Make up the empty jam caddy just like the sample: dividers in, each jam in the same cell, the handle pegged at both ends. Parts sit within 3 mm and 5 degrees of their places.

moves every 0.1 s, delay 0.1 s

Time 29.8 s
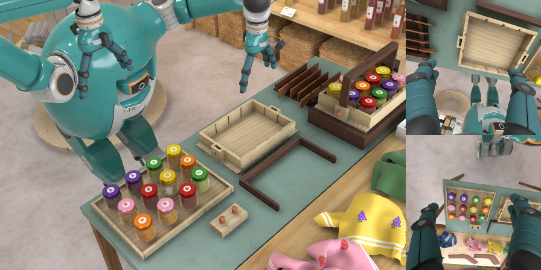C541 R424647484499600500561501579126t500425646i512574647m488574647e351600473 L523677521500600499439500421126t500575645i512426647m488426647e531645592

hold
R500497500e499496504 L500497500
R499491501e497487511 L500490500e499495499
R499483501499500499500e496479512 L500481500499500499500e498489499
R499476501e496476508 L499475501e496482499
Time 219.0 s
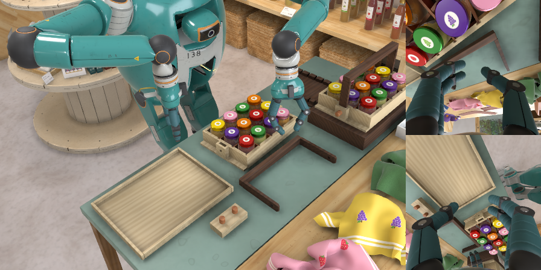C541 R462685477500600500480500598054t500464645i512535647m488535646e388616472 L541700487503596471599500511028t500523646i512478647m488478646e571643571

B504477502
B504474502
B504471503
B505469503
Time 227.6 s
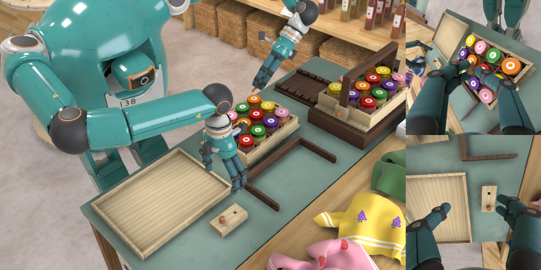C541 R492697441500600500566501425084t500449645i512550647m488550646e422633417 L525684520442570459514558581005t500509645i512486647m488489646e530625611

hold
R500500500 B500501500
B500505500
B501509500
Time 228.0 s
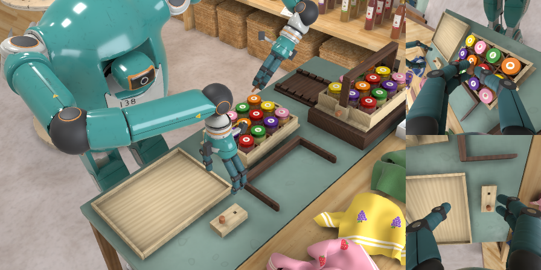C541 R492697441500600500566500425084t500449645i512550647m488550646e422633417 L525684521442571460514558581005t500509645i512486647m488489646e530625611

B502514500
R501500501 B502518501
B503522501
B503526501
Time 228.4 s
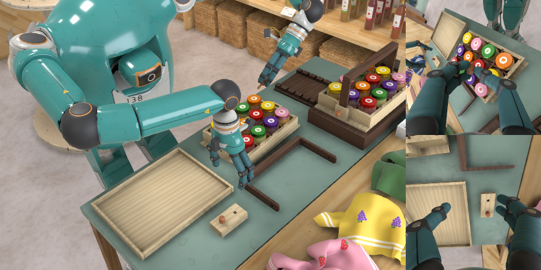C541 R498697446500600500566500425084t500449645i512550647m488550646e427633420 L531684525442571460514557581005t500509645i512486647m488489646e535625614

B503530501
L501501501 B504532501
B504534501
B504536501
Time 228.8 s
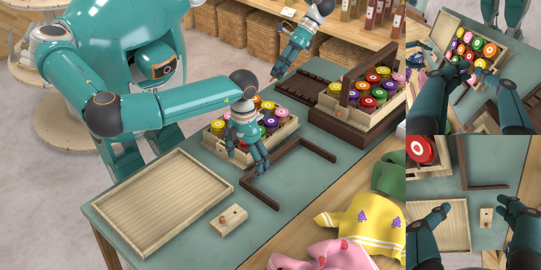C541 R509697454500600500566500425084t500449645i512550647m488550646e437633428 L541684533442570459513558581005t500509645i512486647m488489646e544625622

B505537500
B505537500
B504537501
B504536502
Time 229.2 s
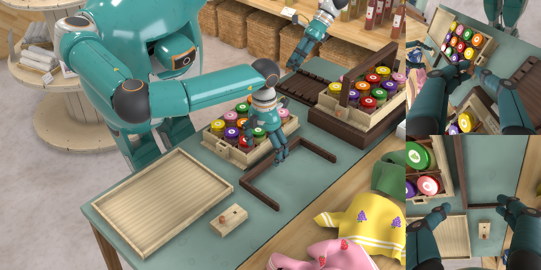C541 R522697464500600500566500425084t500449645i512550647m488550646e450633438 L555684543442570459513558581005t500509645i512486647m488489646e557625632

Lt500497499i500505498m500502500 B504535501
B504533501
B504531501
B503528501
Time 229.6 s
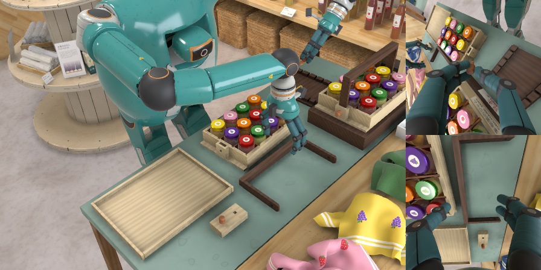C541 R534697474500600500567500426084t500449645i512550647m488550646e463633447 L567684553442570459513558581005t500510646i512486646m488489647e569625642

B503524500
B503520500
B502516500
B501511501
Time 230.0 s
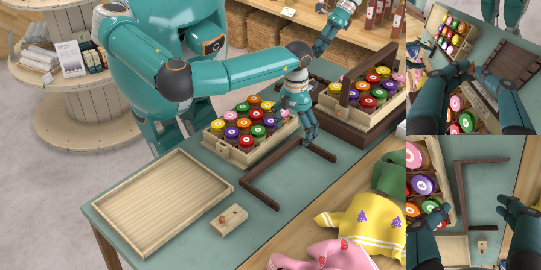C541 R542697480500600500567500426084t500449645i512550647m488550646e472633454 L575684559442570459513558581005t500510646i512486646m488489647e578625649

B501506500
hold
hold
hold
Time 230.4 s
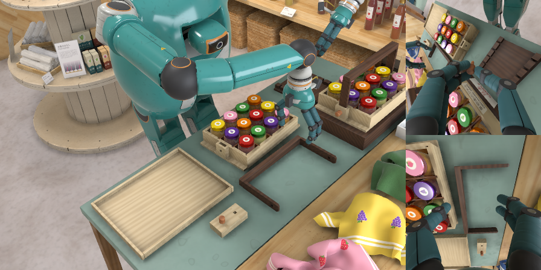C541 R544697481500600500567500426084t500449645i512550647m488550646e474633456 L576684561442570459513558581005t500510646i512486646m488489647e580625651

hold
hold
R501504501
R501508502
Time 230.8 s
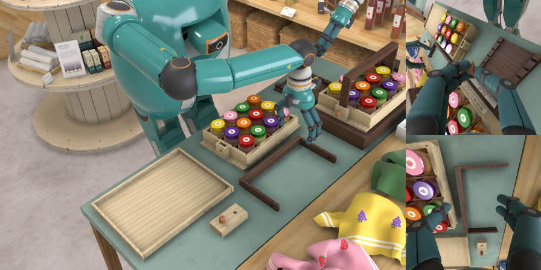C541 R544697481500600500567500426084t500449645i512550647m488550646e474633456 L576684561442570459513558581005t500510646i512486646m488489647e580625651

R501509502
R502507502
R501505501
hold
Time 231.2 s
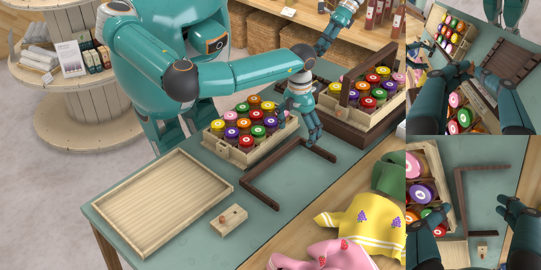C541 R545700482500600500567500426084t500449645i512550647m488550646e475635457 L576684561442570459513558581005t500510646i512486646m488489647e580625651

hold
hold
R499501500498500502500
R497502499496500504500
R495503498494500507500
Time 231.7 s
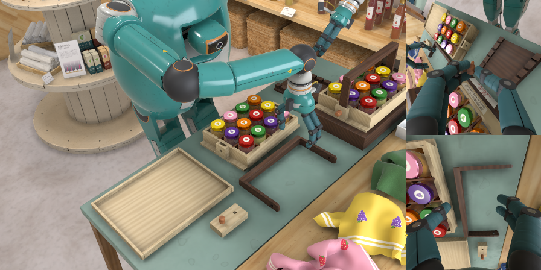C541 R544701482499600499567500426084t500449645i512550647m488550646e476636457 L576684561442570459513558581005t500510646i512486646m488489647e580625651

R494504497493501508500
R494504497493501508500
R494505497493500509500
R494506498493500509500
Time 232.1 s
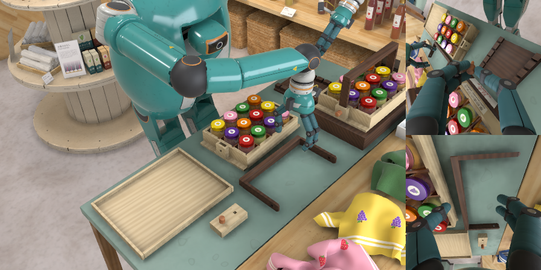C541 R542702480488599490566500425084t500449645i512550647m488550646e480635460 L576684561442570459513558581005t500510646i512486646m488489647e580625651

R494507498493500508500
R495511497494500507500
R496516498495500506500
R497520499
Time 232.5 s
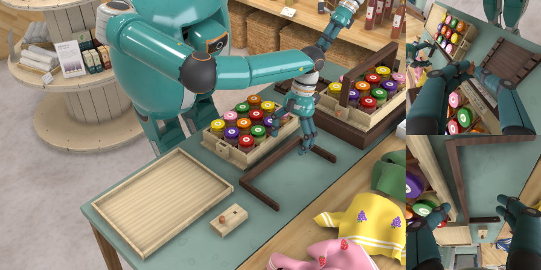C541 R539706479476595480566501425084t500449645i512550647m488550646e485636465 L576684561442570459513558581005t500510646i512486646m488489647e580625651

R499520500
R500519500
R500519500
R500517500e502506503
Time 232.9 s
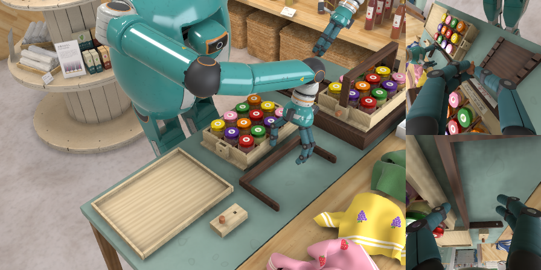C541 R538714479474594478566501425084t500449645i512550647m488550646e486641467 L576684560442570459513558581005t500510646i512486646m488489647e580625651

R500514500
R500508500
hold
Rt500499501
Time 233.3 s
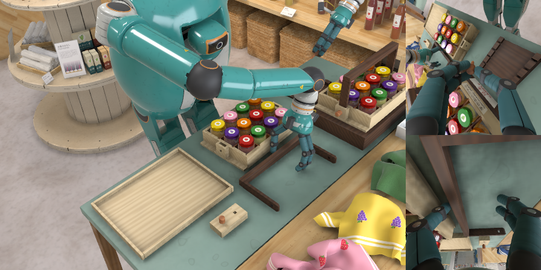C541 R538720479474594478566501425084t500449645i512550647m488550646e487643468 L576684561442570459513558581005t500510646i512486646m488489647e580625651

hold
Rt500504500i500496500m500495500
hold
Ri500495500m500494500
R500501500499500500500t500502500i500495500m500495500
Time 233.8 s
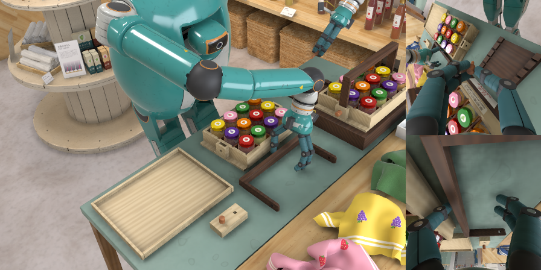C541 R538720479474594478566501425078t500453645i512548647m488547646e487643468 L576684561442570459513558581005t500510646i512486646m488489647e580625651

Ri500495500m500495500
Rt500502500i500495500m500495500
Rt500503500i500495500m500495500 Li500504499m500503499
Rt500503500i500495500m500495500
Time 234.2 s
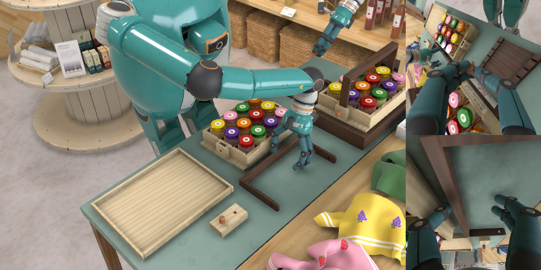C541 R538720479474594477566500425072t500454645i512545646m488541646e487643468 L576684561442570459513558581005t500510646i512486646m488489647e580625651

Rt500505500i500495500m500495500
Rt500505500i500495500m500495500
Rt500505500i500495500m500495500
Rt500505500i500495500m500495500
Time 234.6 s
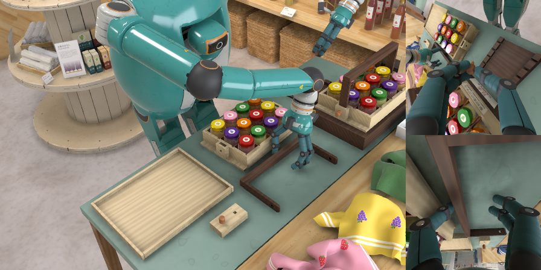C541 R538720479474594477566500425063t500459645i512542646m488536646e487643468 L576684561442570459513558581005t500510646i512486647m488489646e580625651

Rt500505500i500495500m500495500
Rt500505500i500495500m500495500
Rt500505500i500495500m500495500
Rt500505500i500495500m500495500
